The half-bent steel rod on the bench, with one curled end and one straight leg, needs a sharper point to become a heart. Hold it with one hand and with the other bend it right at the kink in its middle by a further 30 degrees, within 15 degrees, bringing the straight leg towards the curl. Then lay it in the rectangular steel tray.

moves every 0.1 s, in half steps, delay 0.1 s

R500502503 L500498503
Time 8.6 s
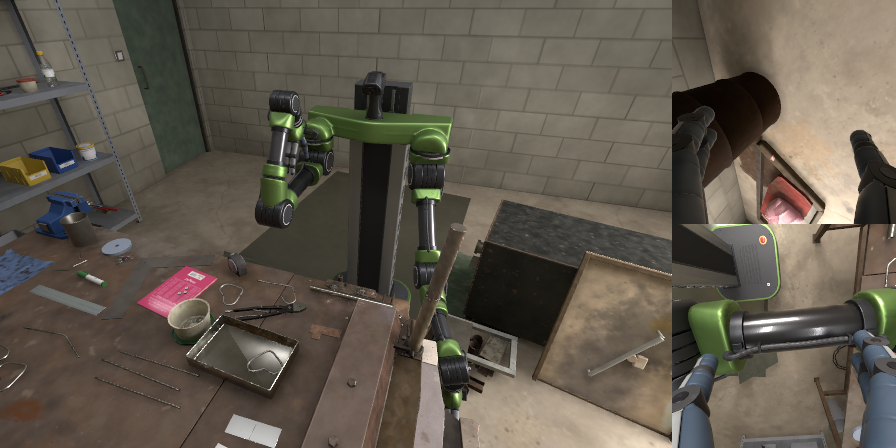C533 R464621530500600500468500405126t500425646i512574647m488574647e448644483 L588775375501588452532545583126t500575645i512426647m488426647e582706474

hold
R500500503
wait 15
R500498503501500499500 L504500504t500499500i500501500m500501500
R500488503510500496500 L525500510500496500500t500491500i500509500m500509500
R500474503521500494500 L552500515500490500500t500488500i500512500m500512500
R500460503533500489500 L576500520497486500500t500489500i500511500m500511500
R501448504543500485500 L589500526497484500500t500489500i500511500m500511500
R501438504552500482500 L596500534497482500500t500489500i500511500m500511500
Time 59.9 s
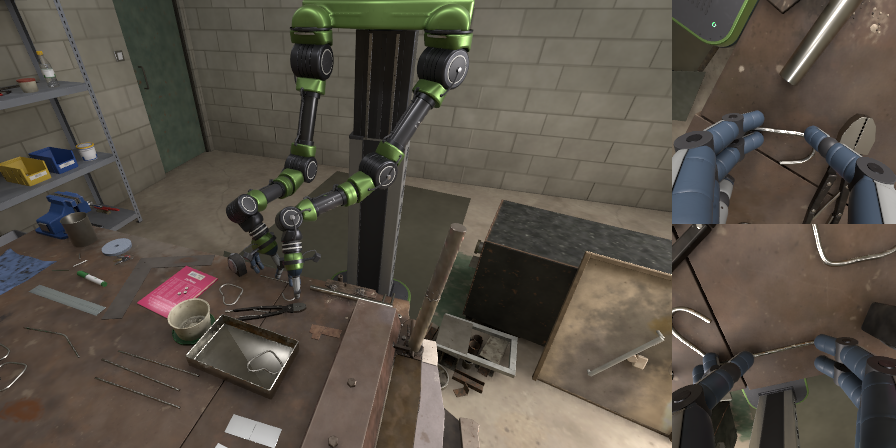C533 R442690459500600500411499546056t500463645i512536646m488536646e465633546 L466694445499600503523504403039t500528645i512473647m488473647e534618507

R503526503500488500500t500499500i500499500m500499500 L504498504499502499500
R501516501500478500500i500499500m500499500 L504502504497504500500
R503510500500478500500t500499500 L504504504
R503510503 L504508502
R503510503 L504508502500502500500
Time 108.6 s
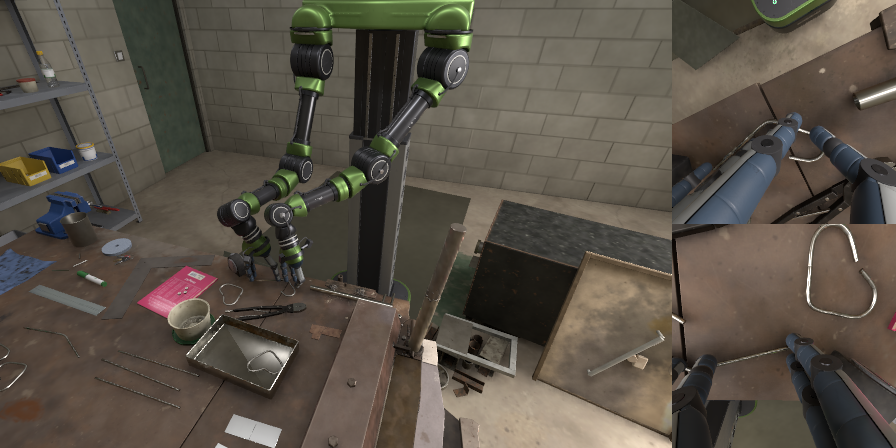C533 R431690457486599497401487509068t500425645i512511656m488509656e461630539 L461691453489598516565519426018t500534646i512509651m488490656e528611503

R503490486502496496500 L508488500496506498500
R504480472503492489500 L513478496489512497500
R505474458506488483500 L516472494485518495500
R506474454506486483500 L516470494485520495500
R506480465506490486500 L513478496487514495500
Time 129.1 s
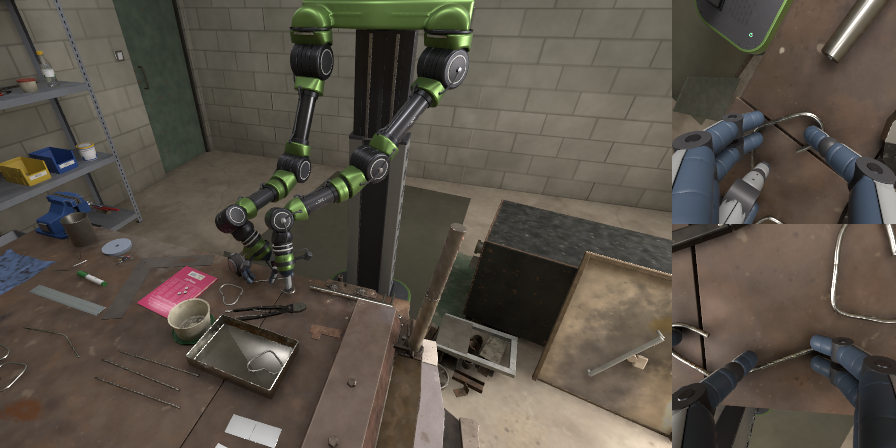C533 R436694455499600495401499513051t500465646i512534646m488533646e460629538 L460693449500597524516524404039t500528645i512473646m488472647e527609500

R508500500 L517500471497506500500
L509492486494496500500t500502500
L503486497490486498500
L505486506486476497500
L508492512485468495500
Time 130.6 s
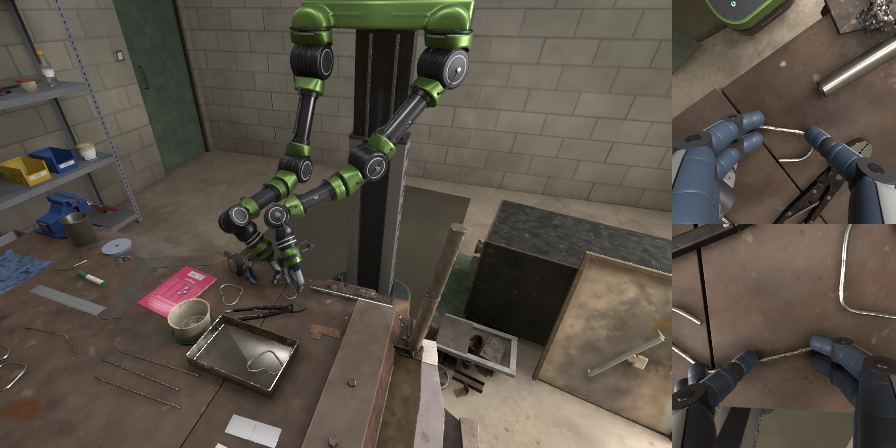C533 R438694455499600495401499516051t500465646i512534646m488533646e461630539 L465693448503600503557501418039t500529645i512473646m488472647e525609504

hold
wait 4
L507498505
hold
hold
hold
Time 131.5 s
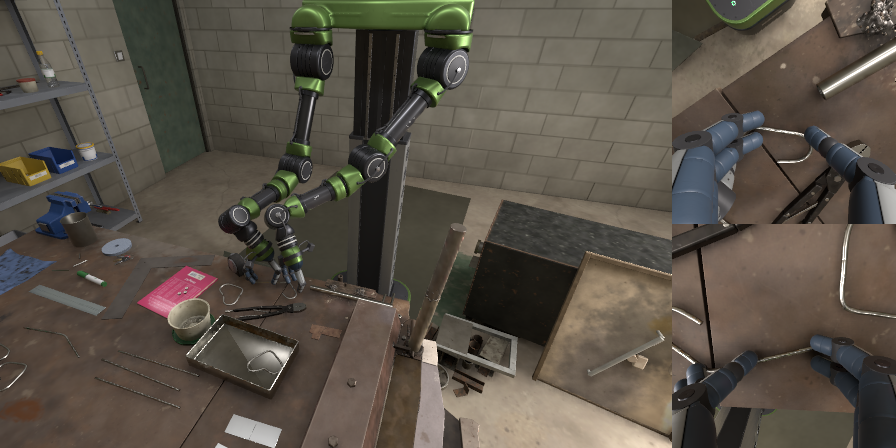C533 R438694455499600495401500516051t500465646i512534646m488533646e461630539 L465693449503600503557501418039t500529645i512473646m488472646e525610504

hold
R499498499499496499500 L500498506500498500500t500499500i500501500
R497498497499492499500 L498500507500494500500t500495499i500504500m500503500
R497498497499490499500 L497502508t500499500i500501500m500501500
R500500500500488500500 L500506506500498500500t500495499i500504499m500504499
R501502501500488500500 L503508506501504499500t500501500i500499500m500501500
R503506503499490501500 L504510504501510499500t500501501
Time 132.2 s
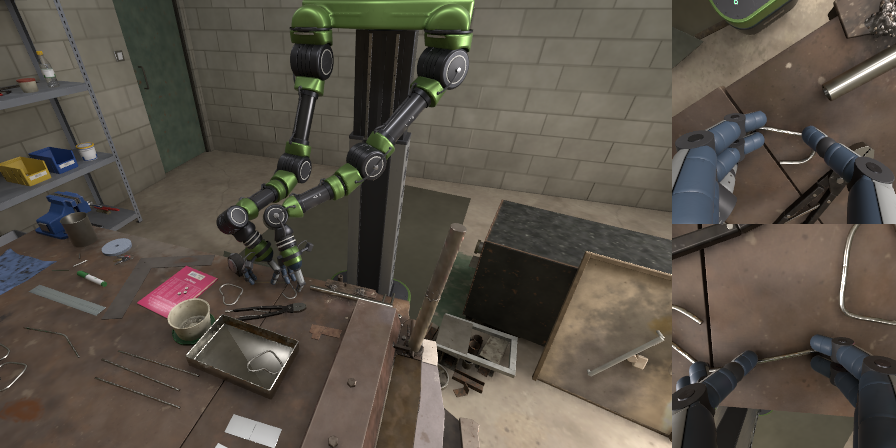C533 R437694454500600495401500511051t500465646i512534646m488533646e460629537 L464694449503600503559501419033t500525645i512476646m488474646e523607503

R504508504499492501500 L505510506501512499500m500500501
R504510504499492501500 L507510505501514499500m500500501
R504512504499492501500 L507510505501514499500
R503514503500492500500 L506512503501514499500
R503516503500490500500 L506514503501514499500
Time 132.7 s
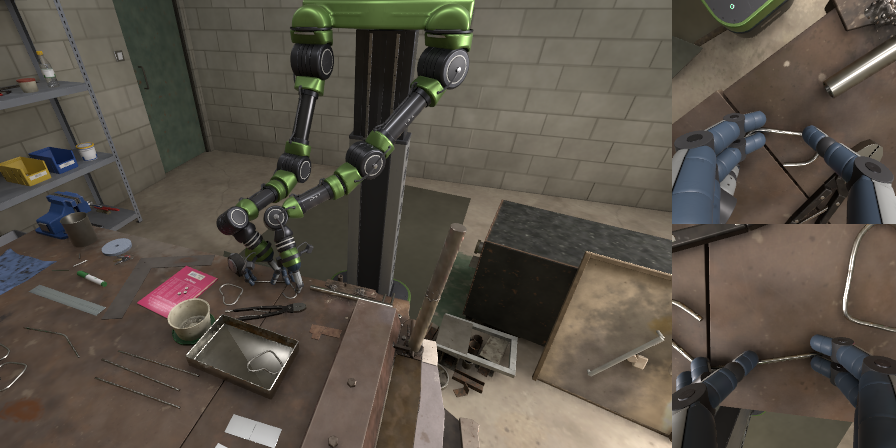C533 R437695454499600494400499506050t500466645i512534646m488533646e460628536 L464695449504600503552501415035t500527646i512474646m488475646e523607503

R503516500500490500500t500498500m500501501 L507514505501514499500
Lm500498501
L507514505504514499500
hold
Lm500497502
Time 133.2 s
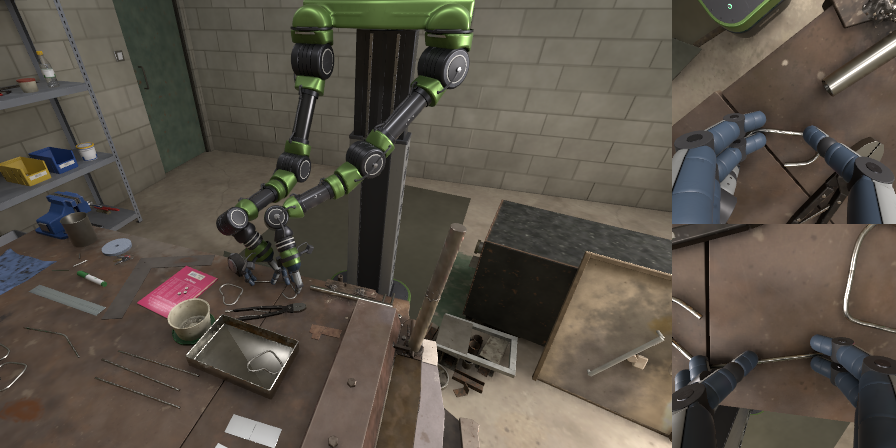C533 R437695454499600495400499506050t500466645i512534646m488533646e460628536 L464695449504600503552501414035t500527646i512474646m488475646e522607503

Rt500498501m500502502 L505514506
hold
Lt500499500
Rt500497501m500502502 Lm500496502
R503516500497488500500 L505514506501516499500
R503518500 L507514507501518499500
L505516509501522499500m500495502
R504520499497486500500m500503502 L505516509503524497500
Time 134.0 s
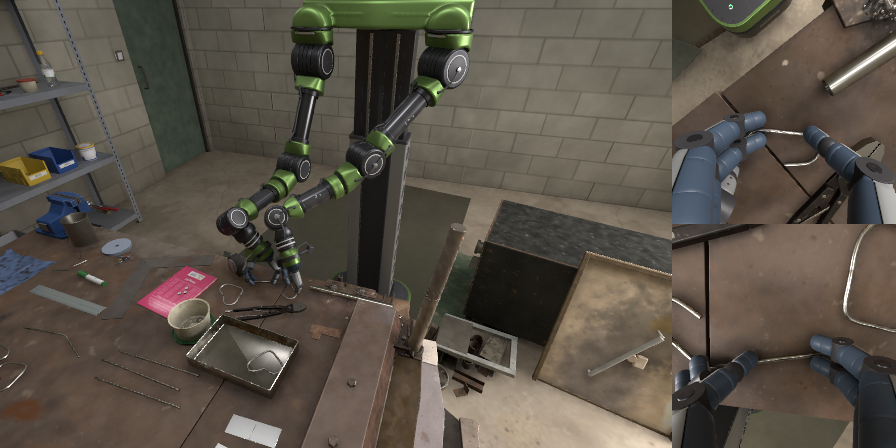C533 R437695454499600495400499506050t500466645i512534646m488533646e459628536 L464695449503600503552501414036t500528646i512474646m488476646e523607503

R503520497 L504516510503526497500m500494502
R503522497497484500500 L505516512503526497500
Rm500504502 Lt500497499m500493502
Lm500492502
Rt500497501
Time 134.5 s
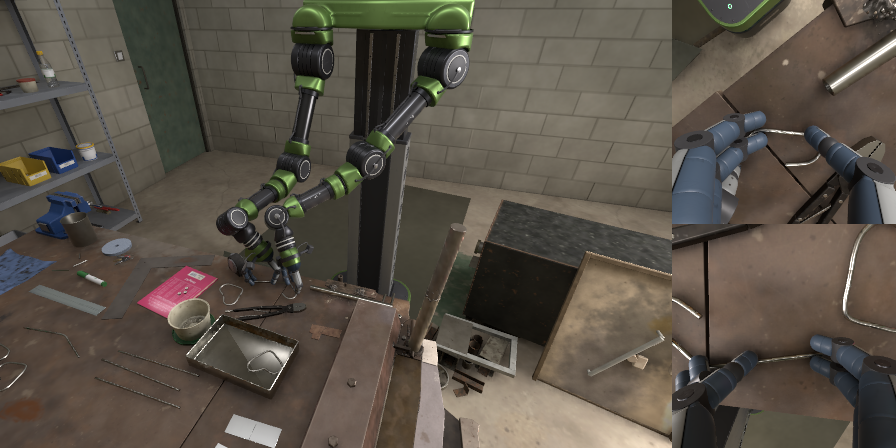C533 R437695454499600495400499506051t500465645i512534646m488533646e459628535 L463695449503600503551501414036t500529645i512474646m488477646e523607503

Lm500491502
Rm500505503 Lt500495500m500490503
Lm500489503
L505516512503528497500
R504522496497482500500m500506502 L505518512t500495499m500489502
L505520514503530497500t500494499m500488502
R504524496497480497500m500507502 L504522516504532496500
R504524496496478498500 L505524517504534496500m500487503
R506526495496476498500 L503524519506536497500
Rt500496501 L505526520506538497500t500493499
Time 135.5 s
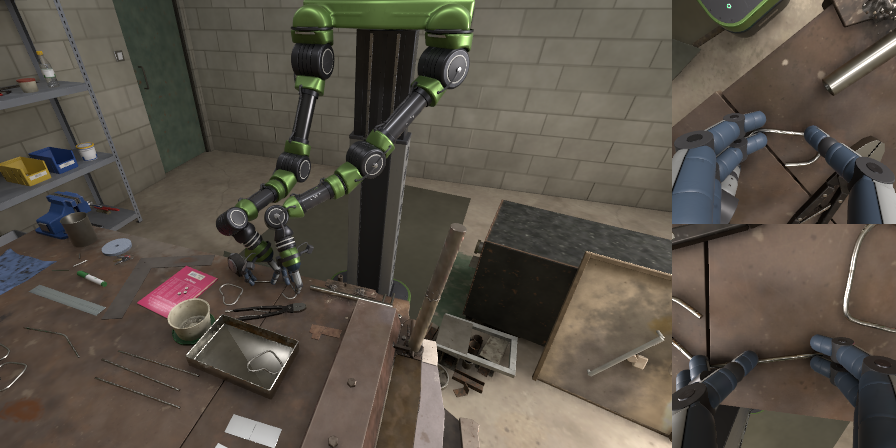C533 R437695454500600495400500506050t500466646i512534646m488533646e459628535 L463695449503600502551500414036t500528646i512474646m488477646e523607503

Rm500507503 Lm500486503
L505526520m500485503
Rt500495501 Lt500492498m500484503
R503526494
Lt500491498m500483503
Rt500494500 Lm500482503
Lt500490498
R503526494496474498500 L503526519504540496500m500481503
